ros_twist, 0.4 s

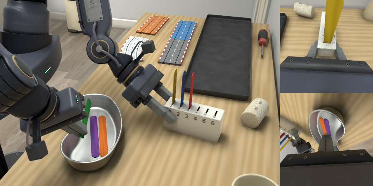R 419 -214 70, 20 56 -80, -86 -30 -42, 0. L 585 -57 41, 82 -12 -56, -14 -99 0, 44. Camera 687 -674 494, -24 80 -54, 96 29 0

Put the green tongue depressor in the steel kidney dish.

right_twist: {linear: {x: 0.001, y: 0.000, z: -0.085}, angular: {x: 0.00, y: 0.00, z: 0.00}}
right_gripper: {position: 0.000}
left_twist: {linear: {x: 0.000, y: 0.000, z: 0.000}, angular: {x: 0.00, y: 0.00, z: 0.00}}
left_gripper: {position: 0.034}
